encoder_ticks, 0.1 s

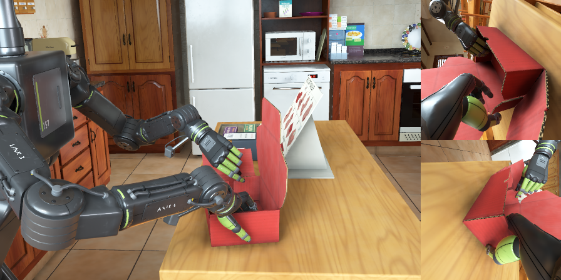R joints 55 41 -68 87 89 -41 -74, 553 -109 21, 50 10 -86, -9 99 6, 5, tips 13 42 122, 21 61 124, 4 63 124, -12 64 121, -27 65 109. L joints 30 36 -36 112 39 -55 -50, 539 130 82, 71 13 -69, -17 98 1, 21, tips 15 -22 125, 15 -72 126, 6 -43 74, -10 -40 65, -22 -40 58. Torso joints 471. Base. Camera 545 -1081 518, -6 96 -27, 100 5 -4
2671,2516,1272,3043,3058,1578,1201,5,13,42,122,21,61,124,4,63,124,-12,64,121,-27,65,109,2385,2456,1637,3323,2494,1417,1479,21,15,-22,125,15,-72,126,6,-43,74,-10,-40,65,-22,-40,58,471,0,0,2048

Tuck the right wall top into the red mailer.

2672,2509,1272,3028,3070,1565,1196,0,17,55,117,20,56,123,4,59,123,-12,63,121,-28,65,109,2462,2450,1644,3295,2604,1319,1497,20,15,-22,125,15,-72,126,6,-43,73,-10,-40,65,-21,-39,59,470,0,0,2048
